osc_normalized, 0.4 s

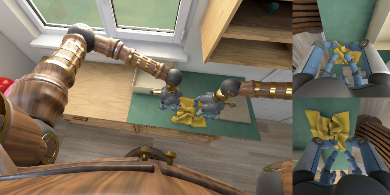R 458 -283 1010, -1 10 -100, -71 70 7, 40, tips 0 -30 179, 29 0 179, 0 30 179, -30 0 179. L 475 -82 1010, 0 -8 -100, 70 71 -6, 39, tips 0 29 179, 29 0 179, 0 -29 179, -29 0 179. Base. Camera 101 7 1776, 46 7 -88, 15 -99 0

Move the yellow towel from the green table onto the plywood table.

[-0.095, -0.374, -0.278, 0.000, 0.000, 0.000, 0.59, 0.000, 0.000, 0.000, 0.000, 0.000, 0.000, 0.000, 0.000, 0.000, 0.000, 0.000, 0.000, -0.155, -0.291, -0.276, 0.000, 0.000, 0.000, 0.59, 0.000, 0.000, 0.000, 0.000, 0.000, 0.000, 0.000, 0.000, 0.000, 0.000, 0.000, 0.000, 0.000, 0.000, 0.000]
